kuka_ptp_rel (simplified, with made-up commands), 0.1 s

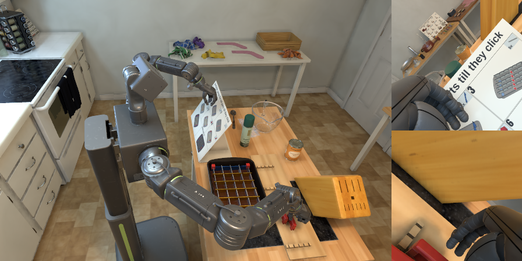R joints 97 64 -113 89 66 -49 51, 585 -402 984, -5 1 -100, 97 -25 -5, 19, tips 12 23 105, 20 55 105, 5 55 105, -8 34 55, -18 33 50. L joints 140 74 -123 130 89 -58 33, 442 227 1173, 5 -3 -100, -90 43 -6, 9, tips 13 -29 104, 20 -50 106, 5 -50 105, -8 -33 55, -18 -33 50. Torso joints 781. Base. Camera -1 -769 1894, 27 72 -64, 94 -33 3

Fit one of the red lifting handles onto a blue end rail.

R: PTP_REL {A1 -0.71, A2 -0.37, A3 -0.09, A4 -0.34, A5 -0.49, A6 0.61, A7 0.55}
R: GRIP(19.1)
L: GRIP(9.1)
